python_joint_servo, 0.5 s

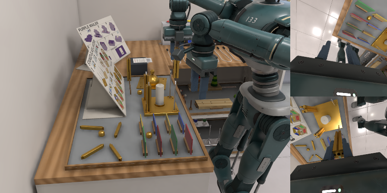R joints 113 16 -98 101 -68 85 -8, 386 -3 283, 0 0 -100, -100 0 0, 22. L joints 114 72 -98 116 -77 100 -125, 381 324 284, 0 0 -100, 18 -98 0, 47. Torso joints 485. Base. Camera 613 1070 665, -8 -88 -46, -100 9 -1
right.servo_j([1.980, 0.287, -1.702, 1.771, -1.187, 1.488, -0.135])
right.gripper.move(0.022)
left.servo_j([1.986, 1.248, -1.707, 2.018, -1.343, 1.748, -2.178])
left.gripper.move(0.047)
torso.move(0.485)
base.move(0.000, 0.000, 0.000)

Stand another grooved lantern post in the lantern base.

right.servo_j([1.974, 0.285, -1.732, 1.783, -1.199, 1.453, -0.132])
right.gripper.move(0.000)
left.servo_j([1.984, 1.250, -1.708, 2.019, -1.344, 1.745, -2.178])
torso.move(0.486)
